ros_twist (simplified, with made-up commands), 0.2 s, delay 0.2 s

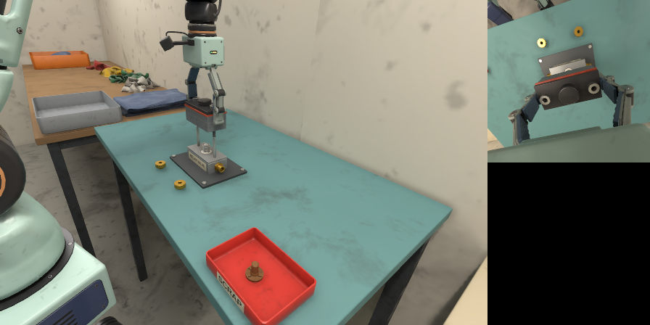R 500 63 1006, -1 0 -100, 34 94 0, 115. Base. Camera -9 -376 1220, 75 46 -47, 54 -84 3

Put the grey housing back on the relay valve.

twist: {linear: {x: -0.002, y: 0.001, z: -0.023}, angular: {x: 0.00, y: 0.00, z: 0.00}}
gripper: {position: 0.106}
cmd_vel: {linear: {x: 0.000, y: 0.000}, angular: {z: 0.00}}
